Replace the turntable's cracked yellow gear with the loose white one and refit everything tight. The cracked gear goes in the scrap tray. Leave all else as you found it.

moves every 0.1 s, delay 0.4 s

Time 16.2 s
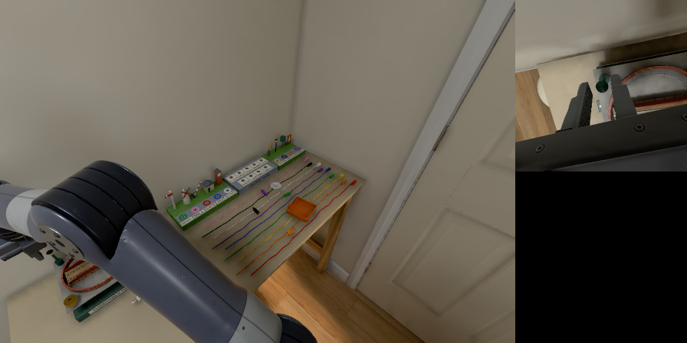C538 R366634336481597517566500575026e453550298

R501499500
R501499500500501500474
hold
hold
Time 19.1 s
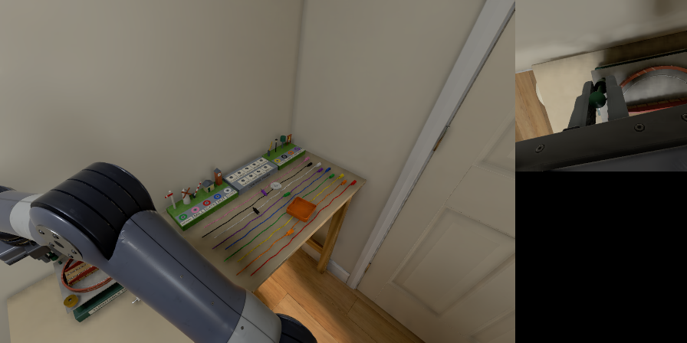C538 R367636336481597517567500574015e452551298

R497511462
R497516460
R498522462
R499528470
R500532483
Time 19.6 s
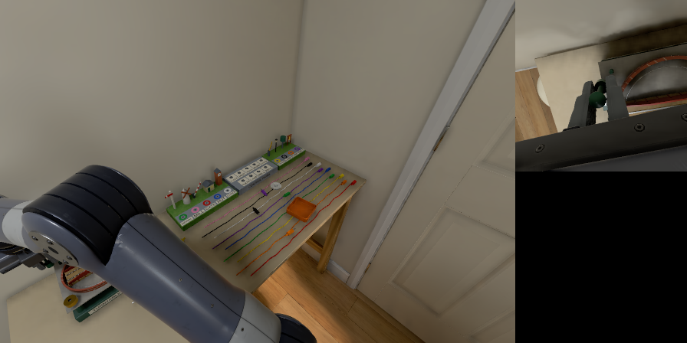C538 R366638330481597518567499574015e452550295

R500532494
R501524500
R501514501500500501513
hold
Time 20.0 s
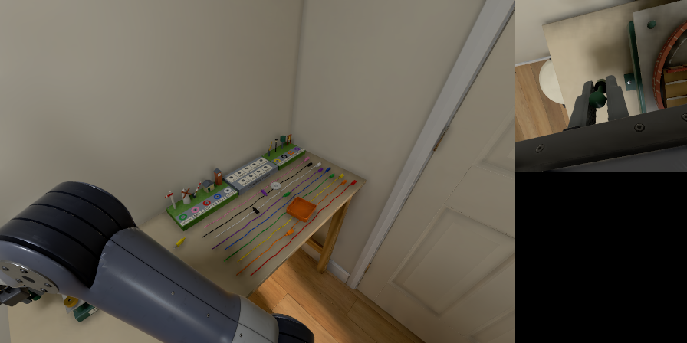C538 R364648314481597518567499574015e448552289

R501501500
hold
hold
hold
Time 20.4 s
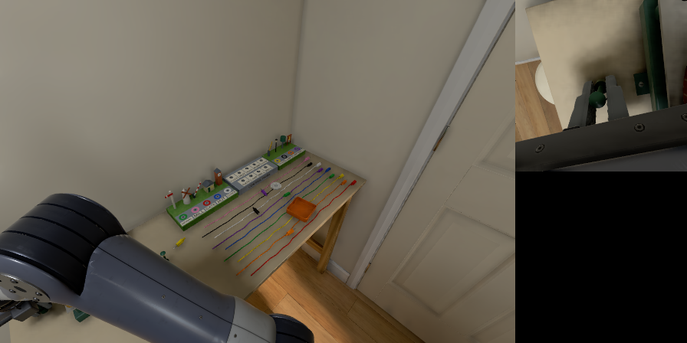C538 R364659313481597518567500574016e445555289

R501485500
R501471500
R501465500
R502467501500502499500
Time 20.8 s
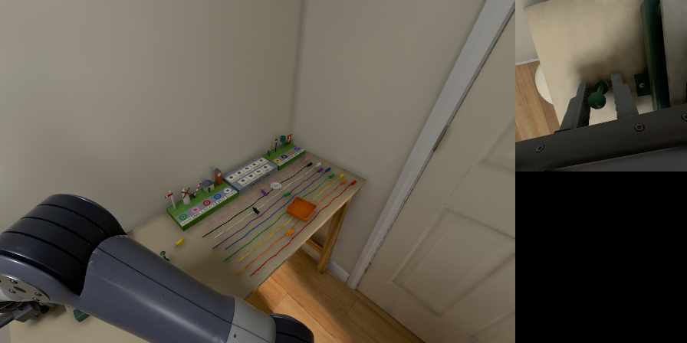C538 R364659313481597518567500574028e444555289

R506466504498513498500
R512466508496527497532
R520474515494538497500
R528482521493546497500
